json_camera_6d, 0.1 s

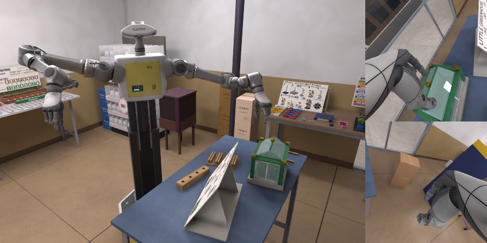R -551 18 1096, 2 93 37, 10 36 -93, 21, tips 14 24 134, 17 77 136, 7 47 80, -11 43 71. L 441 -16 1388, 3 93 35, -32 -33 89, 39, tips 12 -13 134, 16 -89 135, 7 -47 80, -11 -44 71. Base. Camera 851, -2 -93 -37
{"right": {"position": [-0.551, 0.018, 1.096], "rotation": [0.995, -0.056, 0.085, 0.099, 0.363, -0.927], "gripper": 0.021, "thumb": [0.014, 0.024, 0.134], "index": [0.017, 0.077, 0.136], "middle": [0.007, 0.047, 0.080], "ring": [-0.011, 0.043, 0.071]}, "left": {"position": [0.441, -0.016, 1.388], "rotation": [-0.946, 0.145, -0.291, -0.323, -0.325, 0.889], "gripper": 0.039, "thumb": [0.012, -0.013, 0.134], "index": [0.016, -0.089, 0.135], "middle": [0.007, -0.047, 0.080], "ring": [-0.011, -0.044, 0.071]}, "base": [0.000, 0.000, 0.000]}

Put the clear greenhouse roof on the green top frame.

{"right": {"position": [-0.551, 0.018, 1.095], "rotation": [0.995, -0.054, 0.085, 0.099, 0.363, -0.926], "gripper": 0.021, "thumb": [0.014, 0.024, 0.134], "index": [0.016, 0.077, 0.135], "middle": [0.007, 0.047, 0.080], "ring": [-0.011, 0.043, 0.071]}, "left": {"position": [0.416, -0.020, 1.406], "rotation": [-0.947, 0.135, -0.292, -0.322, -0.345, 0.882], "gripper": 0.039, "thumb": [0.013, -0.012, 0.134], "index": [0.017, -0.089, 0.135], "middle": [0.007, -0.047, 0.080], "ring": [-0.011, -0.044, 0.070]}, "base": [0.000, 0.000, 0.000]}
